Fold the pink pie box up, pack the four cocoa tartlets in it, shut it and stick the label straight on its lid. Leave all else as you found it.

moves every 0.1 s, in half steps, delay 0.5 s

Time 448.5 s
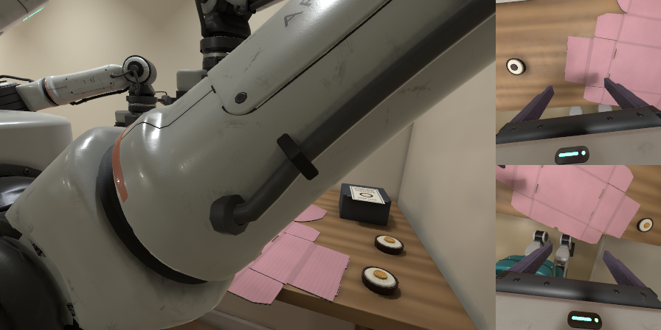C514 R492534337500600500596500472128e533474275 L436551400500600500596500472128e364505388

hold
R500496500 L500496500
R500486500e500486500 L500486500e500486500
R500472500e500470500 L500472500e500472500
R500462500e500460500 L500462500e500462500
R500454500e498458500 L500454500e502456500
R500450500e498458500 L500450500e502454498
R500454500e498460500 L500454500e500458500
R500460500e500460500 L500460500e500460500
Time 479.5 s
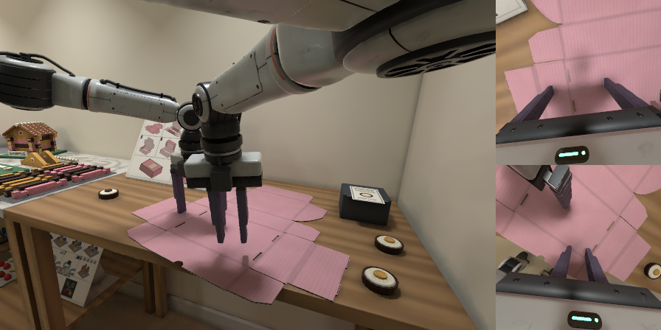C514 R494566357511598516599489495044e519485281 L471575396506599509585500447128e397495367

R486498490500466488509e499480496
R486498490500466488500e501490496
R486498488500466488500e501496496
R486498488500466488500e501488494
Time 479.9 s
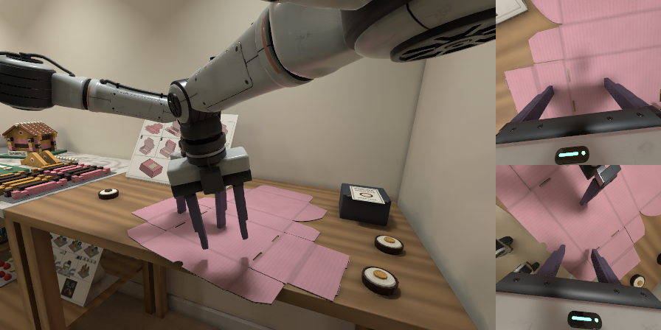C514 R491565354517596521595479522075e520483280 L471575396506599509585500447128e397495367

R486500488500466488500
R488504490500466488500
R491510493500466486500
R495518497500466486500
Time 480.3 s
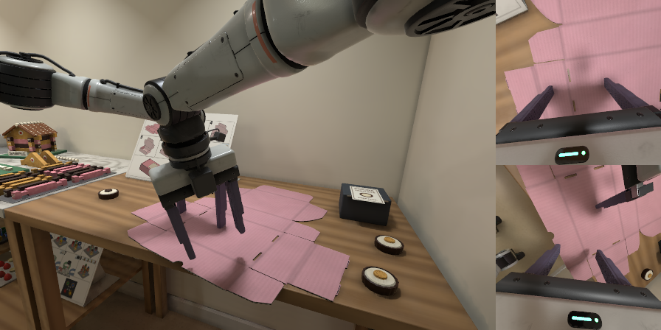C514 R487564351520595525583470546090e520480279 L471575396506599509585500447128e397495367

R498524502498468488500
R506532509499480494500
R509538515
R511540518
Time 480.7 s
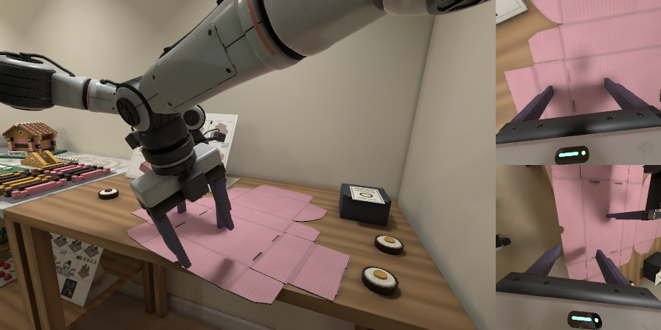C514 R484563348522592532565462566090e520478277 L471575396506599509585500447128e397495367

R512538520
R514524520
R513506518
R506494513
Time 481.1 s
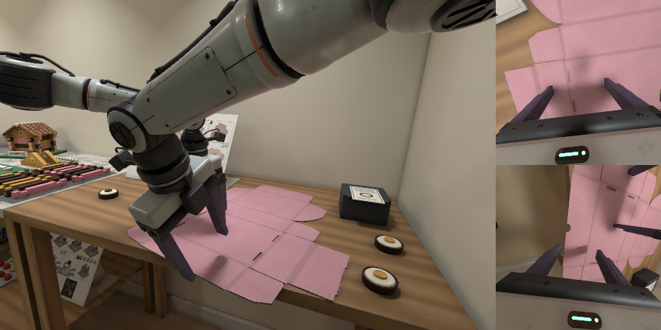C514 R484569348523590536548457577090e521480278 L471575396506599509585500447128e397495367

R504486510498500500500
R506480511493500505500e494476503
R509478515486500511500e493474505
R514476520478500514500e491484510
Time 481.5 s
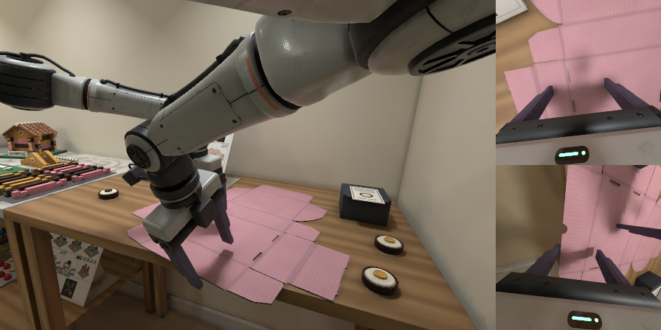C514 R486575352523591536548458577090e520484280 L471575396506599509585500447128e397495367

R514472524472500517500 L498532498
R515468528473502519500
R516464532476502516500
R521468539484500511500
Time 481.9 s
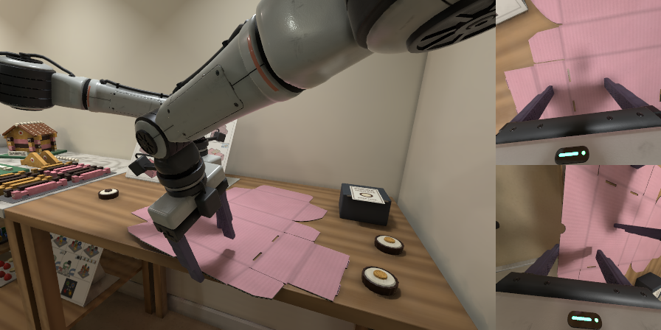C514 R487571353518594529549465580091e519480280 L471575396506599509585500447128e397495367

R526474546493500505500
R529484550
R531494550
R528504546
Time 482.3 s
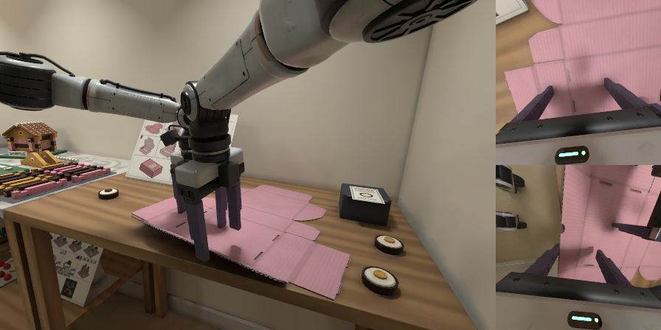C514 R489565356507599510553488584091e517480284 L471575396506599509585500448128e397495367

R527510542e480510524
R525516538e479508522
R522524535
R521530531
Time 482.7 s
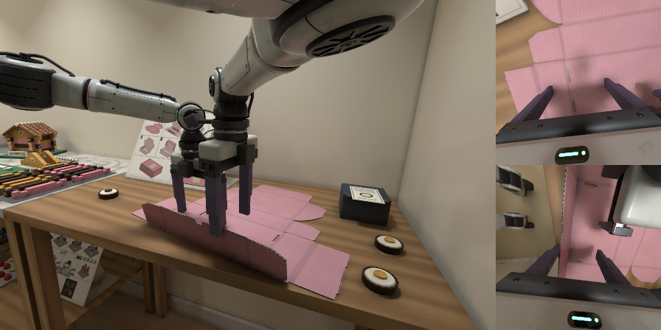C514 R494560365503600504552495585091e512481291 L471575396506599510585500448128e397495367

R519534529
R517538526
R514540522
R511536516
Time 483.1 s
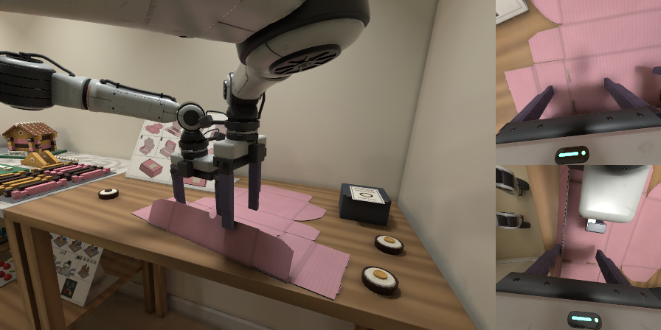C514 R499562373503600504553495585090e507483296 L471575396506599510585500448128e397495367

R508528513
R500506502
R491478485
R476452464e549450453
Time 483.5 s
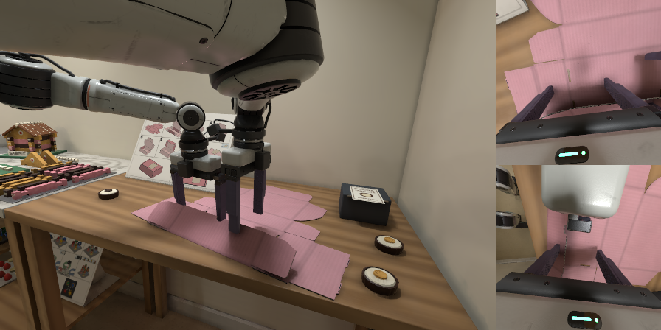C514 R502566377502600503553496585092e502488301 L471575396506599510585500448128e398495367

R467440451e546440448
R478460465
R494488487
hold
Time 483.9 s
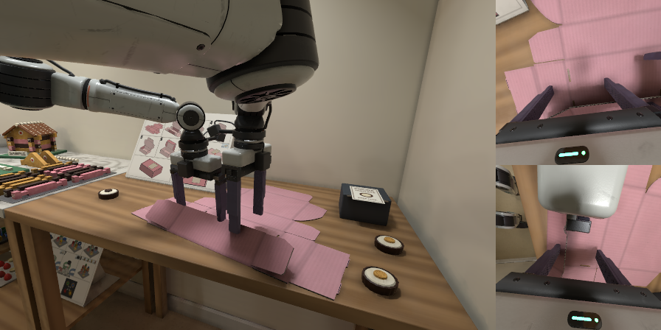C514 R501565377502600503553496585090e501488302 L471575396506599510585500448128e397495367

R500502502498500502500
hold
hold
hold
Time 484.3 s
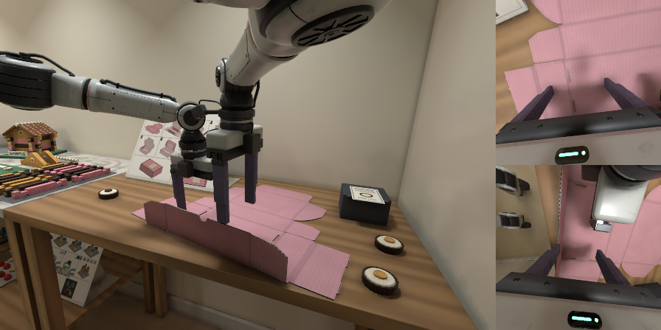C514 R496555368504600506553493585090e509479293 L471575396506599510585500448128e397495367

R504502463504508501460
R503500422509516505460
R504500406511518506460
R503500408511518504500e552488400
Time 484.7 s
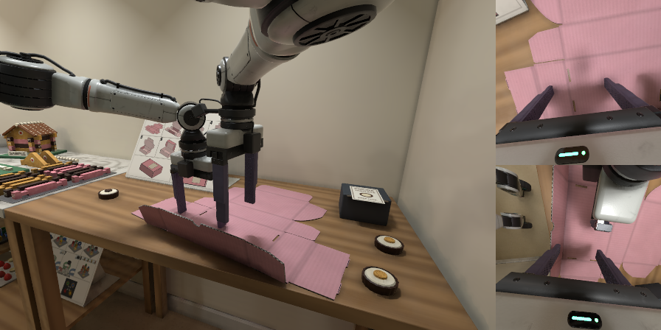C514 R496555368503600505553494585090e510479292 L471575396506599509585500448128e397495367

R501500409509518505460e542490400
R503506410507518507460e536504401
R507530420507518507460e529518408
R507556436509518507460e519526424
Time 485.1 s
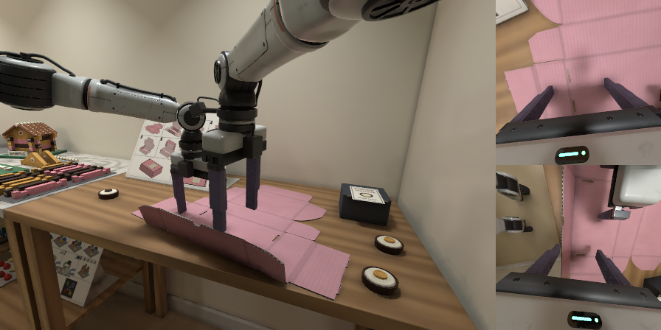C514 R496555357502599510559491580090e517477283 L471575396506599509585500448128e398495367

R511576460509518507460
R518580485509518505479
R529558526509518505500
R539528560509518505500
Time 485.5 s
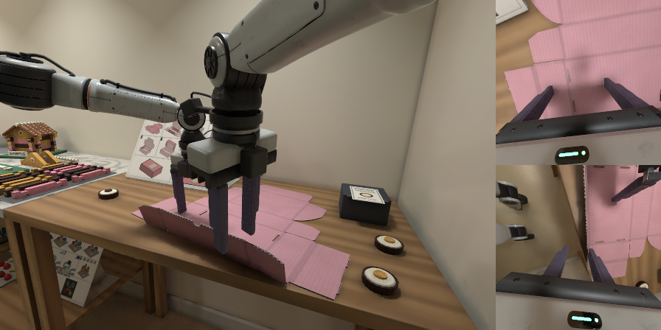C514 R497556337501598519570486570050e527476260 L471575396506599509585500448128e398495367

R548510553505524507500
R552504530502532510500
R551502528502534510500
R545500537502534510500e497498519
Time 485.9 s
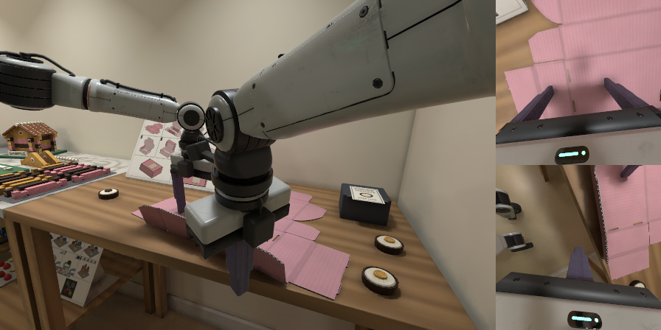C514 R501572331500596528581484556000e530485248 L471575396506599509585500448128e397495367

R535496549500534510500
R522492559500534510500
R507490564500534510500
R490490563500534510500
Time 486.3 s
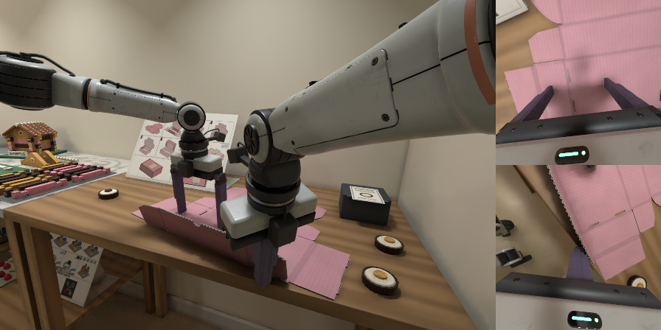C514 R510573339500595530591487540000e530486250 L471575396506599509585500448128e398495367

R473496555495530509500
R461504547489526508500
R453512534485522507500e469494568
R448516519485520505500
